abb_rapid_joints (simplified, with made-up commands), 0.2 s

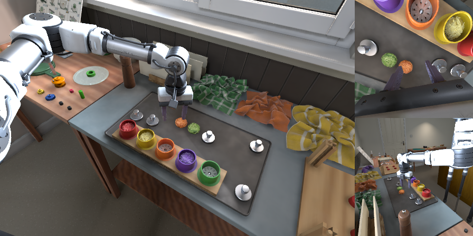R joints -41 91 98 112 -88 -83 -109, 679 -118 72, -1 1 -100, -61 79 1, 59. Torso joints 646. Base. Camera 248 -352 568, 62 32 -72, 49 -87 4
MoveAbsJ [-40.6,90.7,98.2,112.2,-87.9,-82.7,-109.4], v10, fine, tool0;
g_MoveTo 58.9;
Set_torso [646.1];
Set_base [0.0,0.0,0.0];

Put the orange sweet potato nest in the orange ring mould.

MoveAbsJ [-36.9,90.5,98.4,105.8,-88.1,-82.3,-112.2], v200, fine, tool0;
Set_torso [644.4];
Set_base [-0.1,0.2,0.0];
